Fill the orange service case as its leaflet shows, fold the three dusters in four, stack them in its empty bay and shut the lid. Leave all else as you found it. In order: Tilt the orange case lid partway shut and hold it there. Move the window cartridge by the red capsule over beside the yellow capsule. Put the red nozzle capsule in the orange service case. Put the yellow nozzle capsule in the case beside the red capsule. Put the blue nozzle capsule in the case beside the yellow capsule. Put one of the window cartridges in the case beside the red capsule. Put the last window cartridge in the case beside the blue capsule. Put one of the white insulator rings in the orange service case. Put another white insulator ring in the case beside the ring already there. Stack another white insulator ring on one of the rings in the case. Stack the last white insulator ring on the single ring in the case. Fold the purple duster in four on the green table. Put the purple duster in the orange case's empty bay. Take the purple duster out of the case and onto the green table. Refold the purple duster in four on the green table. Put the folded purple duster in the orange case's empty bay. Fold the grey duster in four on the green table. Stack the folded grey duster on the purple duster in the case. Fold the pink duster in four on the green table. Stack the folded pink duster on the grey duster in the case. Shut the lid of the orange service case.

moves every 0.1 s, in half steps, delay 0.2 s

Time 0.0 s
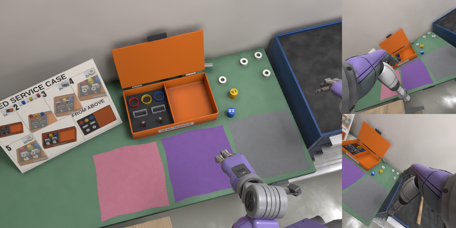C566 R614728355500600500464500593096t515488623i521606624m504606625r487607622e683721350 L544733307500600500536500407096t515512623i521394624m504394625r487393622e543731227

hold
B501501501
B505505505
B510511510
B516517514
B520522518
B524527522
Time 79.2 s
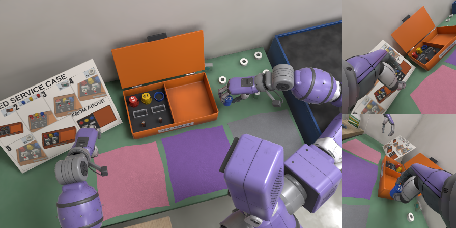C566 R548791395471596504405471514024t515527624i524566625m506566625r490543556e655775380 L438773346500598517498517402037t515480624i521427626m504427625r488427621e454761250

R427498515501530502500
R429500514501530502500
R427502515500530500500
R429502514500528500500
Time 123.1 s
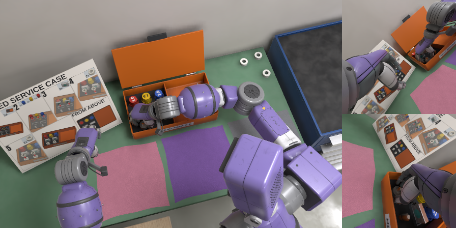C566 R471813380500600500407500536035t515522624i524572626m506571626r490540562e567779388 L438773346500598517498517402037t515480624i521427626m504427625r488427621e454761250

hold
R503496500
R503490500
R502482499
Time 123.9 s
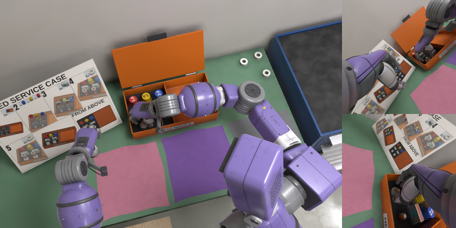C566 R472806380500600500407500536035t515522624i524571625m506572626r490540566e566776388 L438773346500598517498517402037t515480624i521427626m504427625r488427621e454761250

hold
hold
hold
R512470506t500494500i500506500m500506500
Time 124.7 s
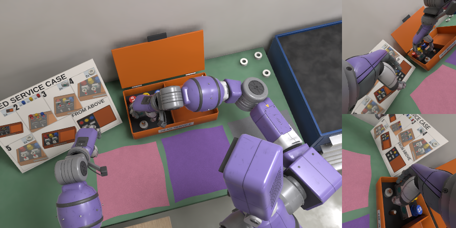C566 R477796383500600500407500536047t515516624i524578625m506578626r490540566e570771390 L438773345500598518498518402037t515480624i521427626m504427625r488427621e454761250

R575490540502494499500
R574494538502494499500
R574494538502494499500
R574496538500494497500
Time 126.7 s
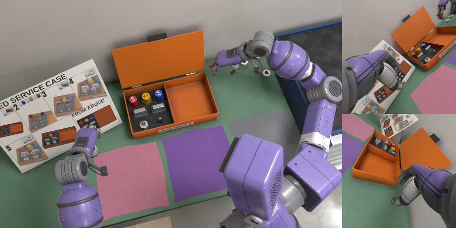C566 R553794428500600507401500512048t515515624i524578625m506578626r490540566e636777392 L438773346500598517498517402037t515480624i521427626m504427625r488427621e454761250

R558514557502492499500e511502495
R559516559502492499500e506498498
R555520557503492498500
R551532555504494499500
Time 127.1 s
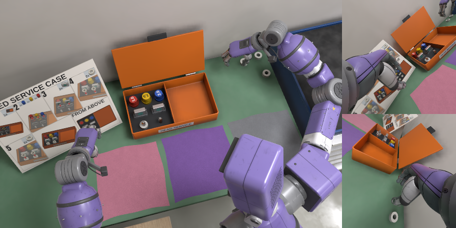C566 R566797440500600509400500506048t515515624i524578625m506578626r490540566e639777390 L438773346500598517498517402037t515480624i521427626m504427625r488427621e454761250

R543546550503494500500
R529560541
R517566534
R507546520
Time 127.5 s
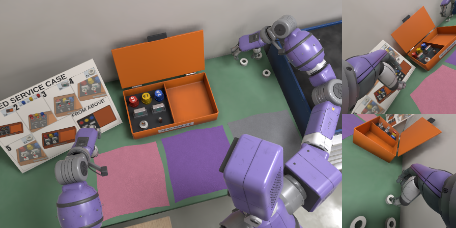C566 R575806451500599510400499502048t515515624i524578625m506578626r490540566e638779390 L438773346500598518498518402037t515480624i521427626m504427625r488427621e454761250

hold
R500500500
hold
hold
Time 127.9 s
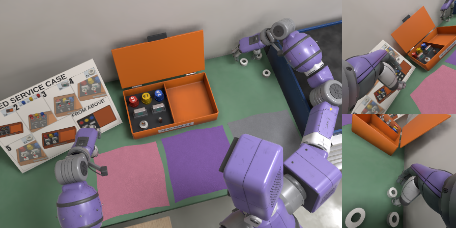C566 R576812453500599511400500502048t515515624i524578625m506578626r490540566e638781391 L438773346500598517498517402037t515480624i521427626m504427625r488427621e454761250

Re503486500
Re504480499
Re506476498
Re504478499
Re504476499
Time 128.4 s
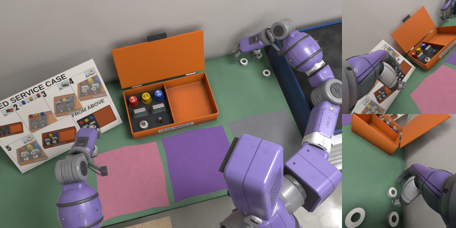C566 R576812453500599511400500502048t515515624i524578625m506578626r490540566e639777390 L438773346500598517498517402037t515480624i521427626m504427625r488427621e454761250

hold
Re502480499 Le500502500
Re502476499 Le500502500
hold
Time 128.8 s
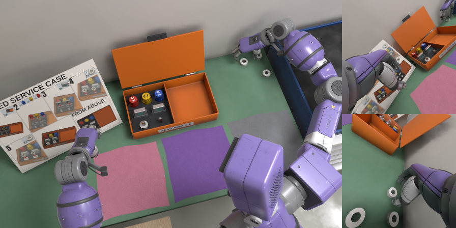C566 R576812453500599511400500502048t515515624i524578625m506578626r490540566e639773390 L438773346500598517498517402037t515480624i521427626m504427625r488427621e454761250

hold
hold
R500510500
R502518499
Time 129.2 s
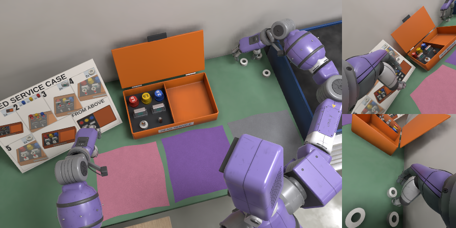C566 R576812453500599511400500502048t515515624i524578625m506578626r490540566e639771390 L438773346500598517498517402037t515480624i521427626m504427625r488427621e454761250

R502524499
R500524500
R500524500
R500522500
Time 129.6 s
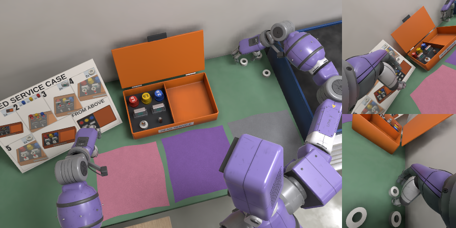C566 R576816453500599511400500502048t515515624i524578625m506578626r490540566e640773390 L438773346500598517498517402037t515480624i521427626m504427625r488427621e454761250

hold
R500506500
R500500500
hold
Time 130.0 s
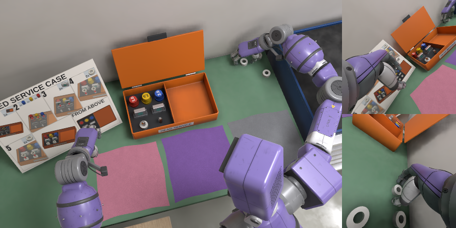C566 R576820453500599511400500502048t515515624i524578625m506578626r490540566e640774390 L438773346500598517498517402037t515480624i521427626m504427625r488427621e454761250

Rt500503500i500498500m500497500
Rt500506500i500495500m500494500
hold
Rt500504500i500496500m500494500
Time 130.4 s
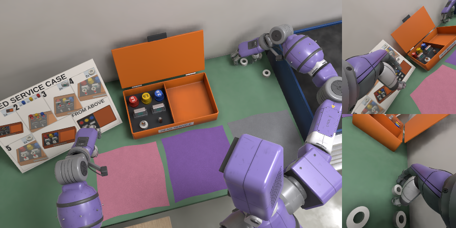C566 R576820453500599511400500502043t515518624i524576625m506576626r490540566e640774390 L438773346500598517498517402037t515480624i521427626m504427625r488427621e454761250

Rt500504500i500496500m500494500
Ri500496500m500494500
Rt500504500i500496500m500494500
Rt500504500i500496500m500494499
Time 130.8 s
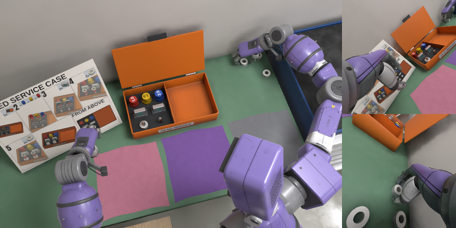C566 R576820453500599511400500502032t515523624i524571625m506568626r490540566e640774390 L438773346500598517498517402037t515480624i521427626m504427625r488427621e454761250

Rt500504500i500496500m500497499
Rt500499500i500496500m500500499
Ri500496501
Ri500498500
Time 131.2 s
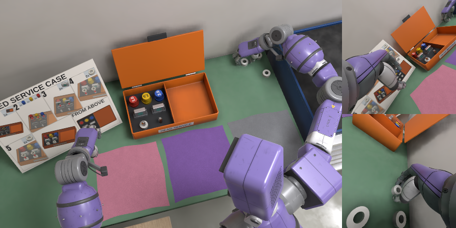C566 R576819453500599511400500502027t515524625i524566625m506566625r490540566e640774390 L438773346500598517498517402037t515480624i521427626m504427625r488427621e454761250

Rt501508498m500497499
Rt501514497i499498498m500495498r500500497
Rt501511498m500496499
Ri499496499m500495499r500500497
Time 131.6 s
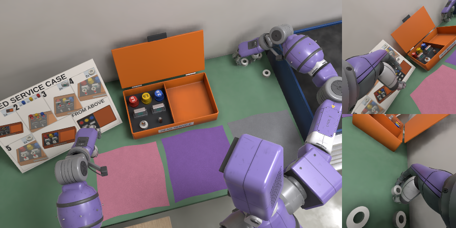C566 R576819453500599511400500502026t515525624i524566625m506566625r490540565e640774390 L438773346500598517498517402037t515480624i521427626m504427625r488427621e454761250

Rt500510498r500500497
Ri500495499m500494498
Rr500500497
R500498500t501511498r500501497
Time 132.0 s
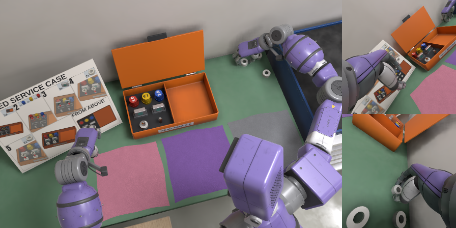C566 R576819453500599511400500502025t515526624i523566625m506566625r490540561e640774390 L438773346500598517498517402037t515480624i521427626m504427625r488427621e454761250

R500488500
R499476498i499495499m499494498r500501498e500486500
R496456491r500501498
R492440481
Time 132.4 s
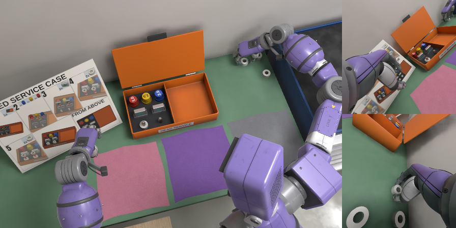C566 R576817453500599511400500502025t515526624i524566625m506565625r490541558e640773389 L438773346500598517498517402037t515480624i521427626m504427625r488427621e454761250

R491434477t501512497r500501499
R488434476i499494498m500493497r500501499
R478440472
R466452463t501513497
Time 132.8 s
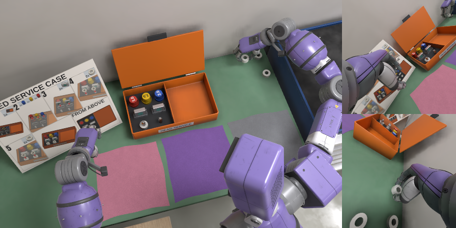C566 R574804449500599511400500502025t515526624i524566625m506565625r490542556e641769389 L438773346500598517498517402037t515480624i521427626m504427625r488427621e454761250

R457468457499502498500
R450478454e496486498
R447486452t501514497m500493498
R447490452498502501500
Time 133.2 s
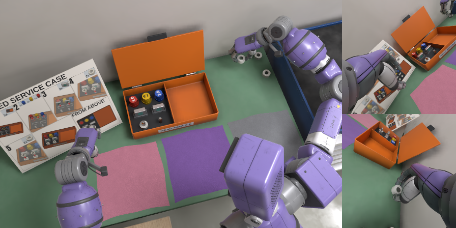C566 R564796439501599511400500503024t515526624i524565625m506565625r490543556e641766389 L438773346500598517498517402037t515480624i521427626m504427625r488427621e454761250

R446494455
R445498453500502500500
R442498453500502500500
R445500453
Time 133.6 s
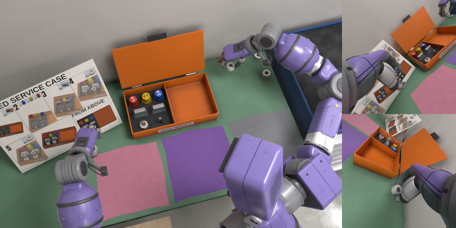C566 R554795430501599510400500504024t515526624i524565625m506565625r490543556e638765390 L438773346500598517498517402037t515480624i521427626m504427625r488427621e454761250

R445500453500502503500e480488507
R446500455e476484507
R445500453500502500500
R445502453500502500500
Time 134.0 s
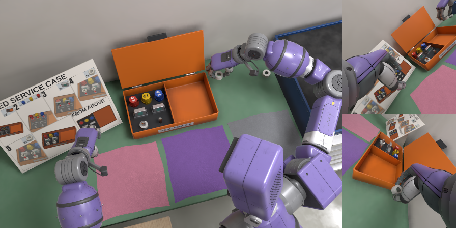C566 R542795420500599510400500506024t515526624i524565625m506565625r490543556e633762391 L438773346500598518498518402037t515480624i521427626m504427625r488427621e454761250

R442502453500502500500
R445500453500502500500
R445500453
R445500453501502502500e457480506
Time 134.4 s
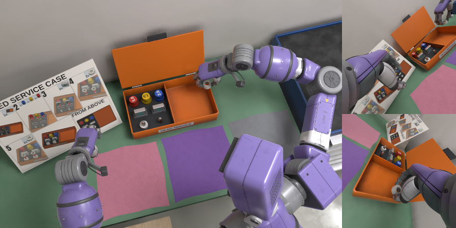C566 R530795411501599510400500507024t515526624i524565625m506565625r490543556e626760394 L438773346500598517498517402037t515480624i521427626m504427625r488427621e454761250

R443502454e452478505
R443500454498502501500e449482504
R442502456498502501500e443484503
R442502456500502500500e447484501
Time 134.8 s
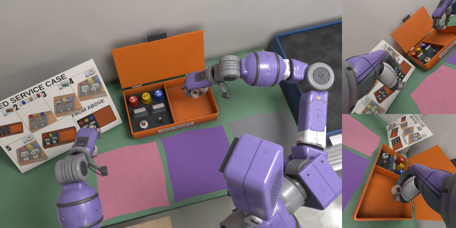C566 R517795400501600510400500509024t515526624i524565625m506565625r490543556e616756395 L438773346500598517498517402037t515480624i521427626m504427625r488427621e454761250

R441502458e440484498
R441504461500502500500e436486496
R437506463t500513496
R437508466
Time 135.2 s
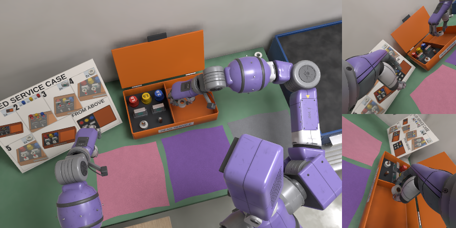C566 R506796392501599510401500510024t515526624i524565625m506565625r490543556e603753395 L438773346500598517498517402037t515480624i521427626m504427625r488427621e454761250

R435512467
R439516472
R451532479e453506492
R469546488e470512496
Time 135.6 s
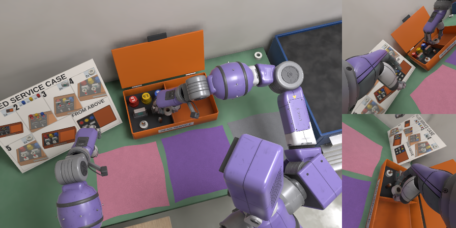C566 R492798386502599510401500510024t515526624i524565625m506565625r490543556e589753393 L438773346500598517498517402037t515480624i521427626m504427625r488427621e454761250

R485536496
hold
hold
hold
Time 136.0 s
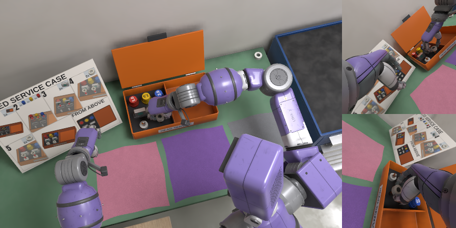C566 R488805384501599510401500510024t515526624i524565625m506565625r490543556e585755392 L438773346500598517498517402037t515480624i521427626m504427625r488427621e454761250

R499502498
R499504498
R500506500
R501508502
R500510500
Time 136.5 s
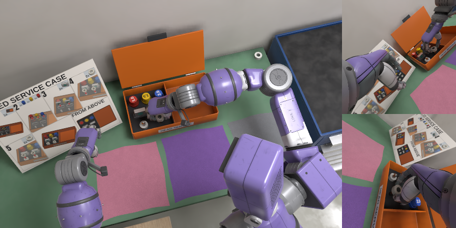C566 R488805384501599510401500510024t515526624i524565625m506565625r490543556e585755393 L438773346500598517498517402037t515480624i521427626m504427625r488427621e454761250

R500512500
R500512500
R500512500t501513497m500492496
R500510500
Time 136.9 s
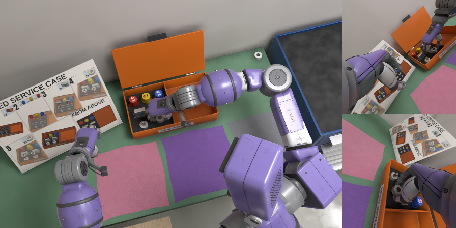C566 R488808384501599510401500510024t515526624i524565625m506565625r490543556e585756393 L438773346500598517498517402037t515480624i521427626m504427625r488427621e454761250

R500510500
R500512500
R500512500
R500510500
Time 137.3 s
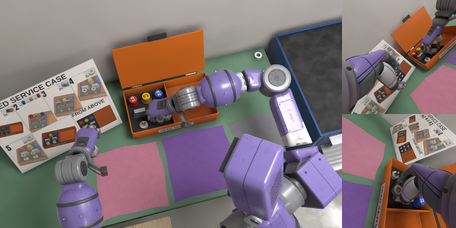C566 R488810384501599510401500510024t515526624i524565625m506565624r490543556e585757393 L438773346500598517498517402037t515480624i521427626m504427625r488427621e454761250

R500510500
R500512500
R500512500
hold
